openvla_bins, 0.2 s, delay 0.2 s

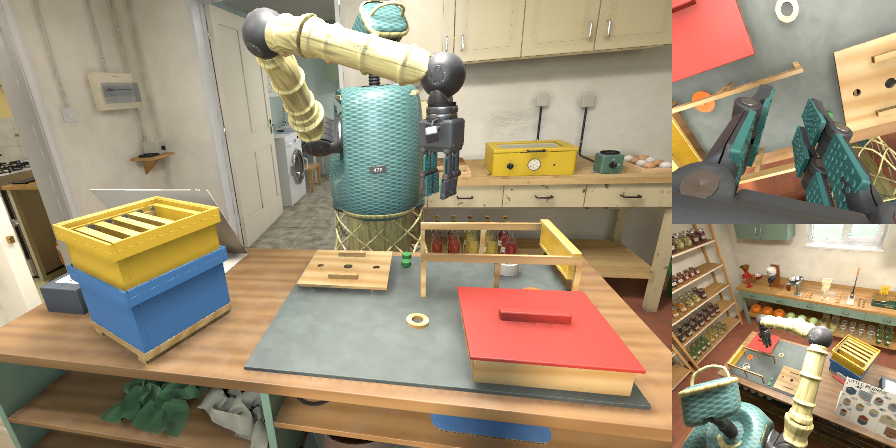R 229 -80 818, 7 94 34, -69 -20 69, 31. Base. Camera 497, -7 -94 -34

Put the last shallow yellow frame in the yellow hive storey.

167 128 127 128 109 121 69 128 128 128
